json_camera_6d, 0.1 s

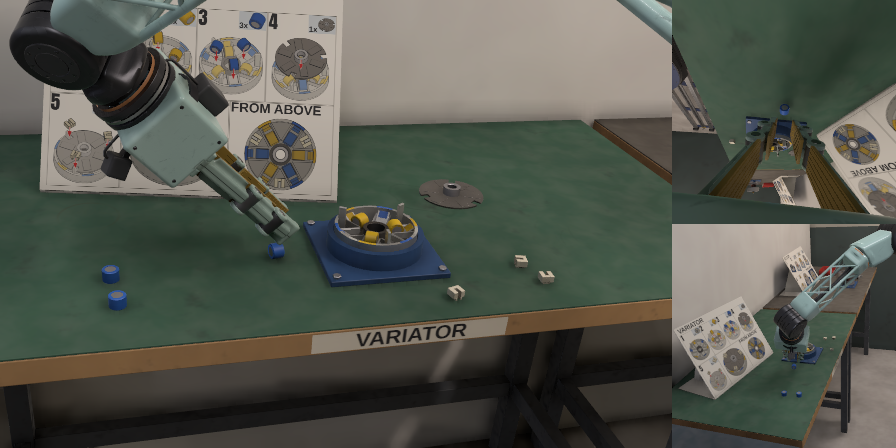R -78 -10 995, 52 51 69, -38 -58 72, 29. Camera 529, 7 -88 -47
{"arm": {"position": [-0.078, -0.010, 0.995], "rotation": [-0.767, 0.634, 0.102, -0.383, -0.579, 0.719], "gripper": 0.029}}

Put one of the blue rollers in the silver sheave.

{"arm": {"position": [-0.076, -0.018, 0.993], "rotation": [-0.919, 0.344, 0.193, -0.132, -0.729, 0.672], "gripper": 0.029}}
